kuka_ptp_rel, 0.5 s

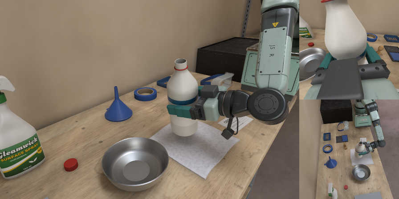R joints -93 75 12 71 -90 90 133, 123 559 151, 98 9 -20, 13 -97 22, 87. Camera -161 981 402, 62 -65 -44, -73 -69 -2

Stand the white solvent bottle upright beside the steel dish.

PTP_REL {A1 -1.57, A2 1.71, A3 0.00, A4 1.58, A5 1.12, A6 0.61, A7 15.51}
GRIP(77.0)
